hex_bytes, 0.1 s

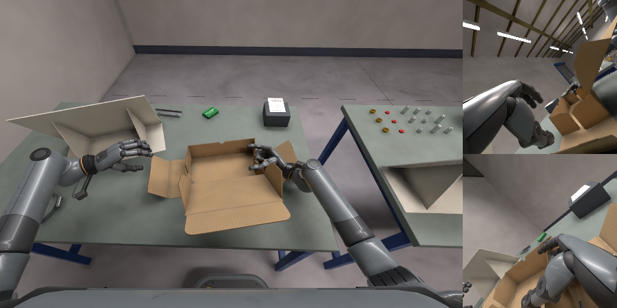R 80 581 439, -99 10 1, 2 5 100, 60, tips 18 -6 123, 28 97 126, 6 44 75, -13 40 66. L -307 524 382, 67 66 34, -59 75 -30, 61, tips 17 -9 124, 27 -86 125, 6 -86 125, -16 -86 121. Base. Head 0 52. Camera 659, 0 79 62, 100 0 0

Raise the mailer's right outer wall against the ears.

8008008008008008005DB80080080080080080080080080080080080081386186C8008008005BE800800800800800800800800800800800800800800800800800
